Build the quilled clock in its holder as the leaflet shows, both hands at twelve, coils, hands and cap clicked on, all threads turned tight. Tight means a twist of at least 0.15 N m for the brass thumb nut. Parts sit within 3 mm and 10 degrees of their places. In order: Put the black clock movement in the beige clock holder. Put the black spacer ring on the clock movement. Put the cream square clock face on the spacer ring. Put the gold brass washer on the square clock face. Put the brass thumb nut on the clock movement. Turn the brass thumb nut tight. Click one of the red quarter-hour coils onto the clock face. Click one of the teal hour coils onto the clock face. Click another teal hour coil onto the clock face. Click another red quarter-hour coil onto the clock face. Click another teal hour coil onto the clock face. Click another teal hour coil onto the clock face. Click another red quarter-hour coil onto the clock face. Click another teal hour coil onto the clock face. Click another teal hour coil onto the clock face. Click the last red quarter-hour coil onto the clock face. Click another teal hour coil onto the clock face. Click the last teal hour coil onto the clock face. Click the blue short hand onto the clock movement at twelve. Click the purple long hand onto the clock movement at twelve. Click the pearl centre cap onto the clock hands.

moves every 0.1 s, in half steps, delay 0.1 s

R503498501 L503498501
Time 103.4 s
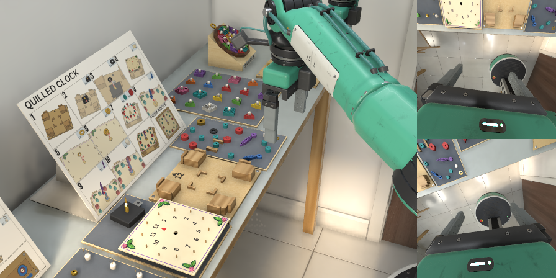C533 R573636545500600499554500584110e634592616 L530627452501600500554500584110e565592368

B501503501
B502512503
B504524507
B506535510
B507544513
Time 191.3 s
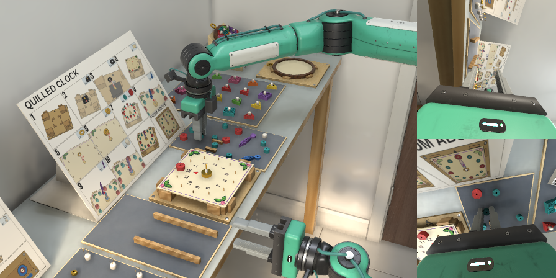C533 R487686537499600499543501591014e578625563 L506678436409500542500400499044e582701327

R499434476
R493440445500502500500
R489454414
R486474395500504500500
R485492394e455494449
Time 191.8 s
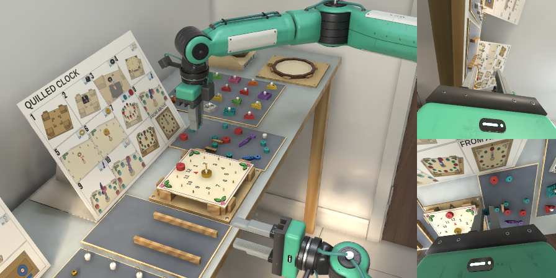C533 R485673519499600499544501590014e571620557 L506678436409500542500400499044e582701327

R488512408500502500500
R489524429500502500500
R496530460498504501500
R500528487
R503520501
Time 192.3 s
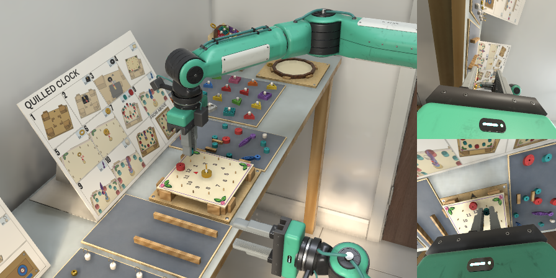C533 R482679503499600499547501588014e565623549 L506678436409500542500400499044e582701327

R501512502
R503506501
R503502501
hold
hold
hold
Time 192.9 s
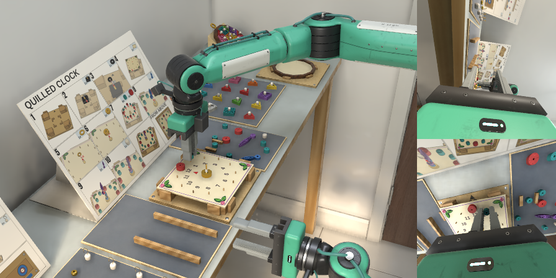C533 R482681504499600499547501588014e565624549 L506678436409500542500400499044e582701327

R502500499
R502504499
R503508501
R503508501
hold
R502500499
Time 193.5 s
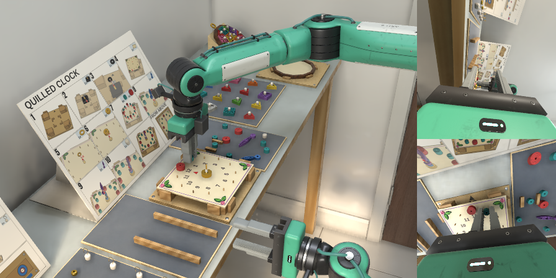C533 R482683504499600499547501588014e565625549 L506678436409500542500400499044e582701327

hold
hold
R503510501
R503520501
R503516501
R503516501
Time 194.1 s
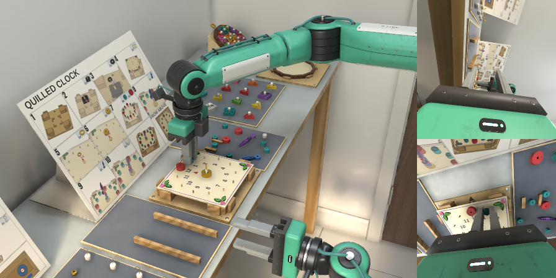C533 R482684503499600499547502588014e565626549 L507678436409500542500400499044e582701327

R503508501
R503498501
R503496501
R503494501
hold
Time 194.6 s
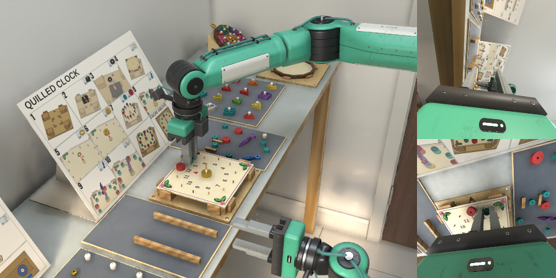C533 R482684504499600499547501588014e565626549 L506678436409500542500400499044e582701327

hold
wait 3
R503500501
hold
R503498501502500499510
R502498499502500499505
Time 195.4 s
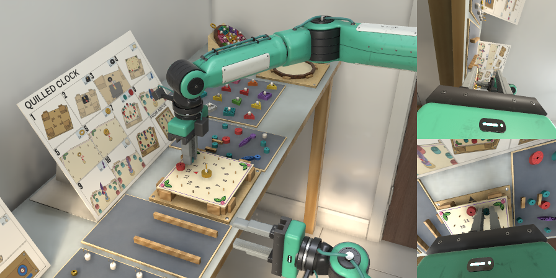C533 R482684504499600499547501588014e565626548 L506678436409500542500400499044e582701327

R502498499500500500500
hold
hold
hold
R503494501
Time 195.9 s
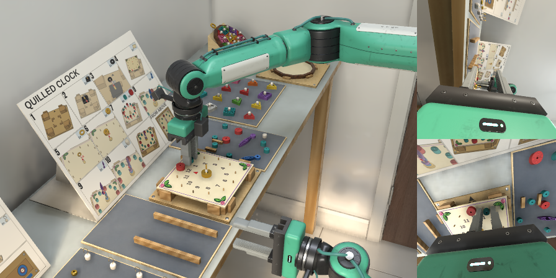C533 R482684503500600499547501588019e565626548 L506678436409500542500400499044e582701327

R503476501e497482499
R503458505
R502448530
R501452564500498500503
R500468598
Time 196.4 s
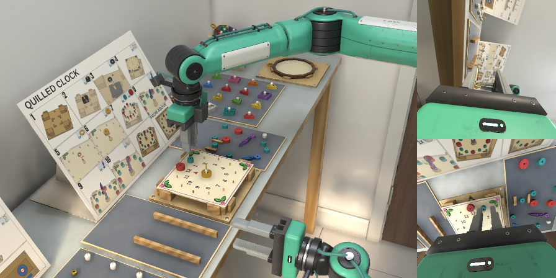C533 R482674511500600500546501589022e567620552 L506678436409500542500400499044e582701327

R500486621500498500500
R500496630500498500500e530494534
R501504623500496500500e521496525 Le498498501
R500528598e513510513
R500552567500498500500
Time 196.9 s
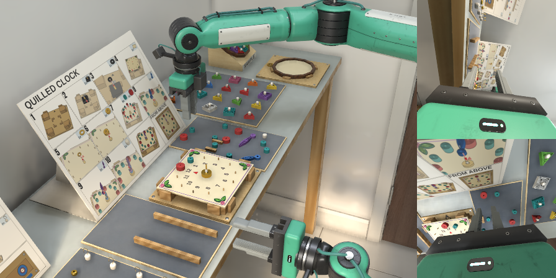C533 R481675543500600499544501590022e574619560 L506678436409500542500400499044e582701327

R500552536500498500500
R501534511501498502500
R504520498
R504512498
R501506497
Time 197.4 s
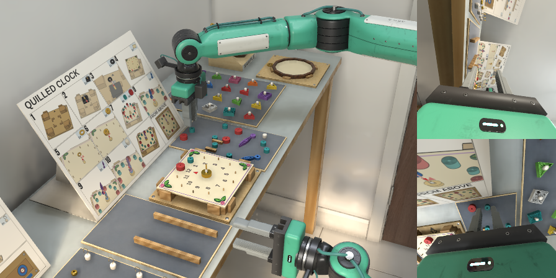C533 R481685547499600499543501590022e574624560 L506678436409500542500400499044e582701327

R501502497
R502500499
hold
hold
R504502500
R507508501500498500500
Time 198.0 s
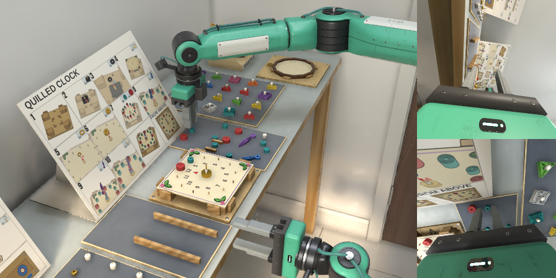C533 R481686547499600499543501590022e575625560 L506678436409500542500400499044e582701327

R505514502
R503514501
R502514499
R502510499
R502506499
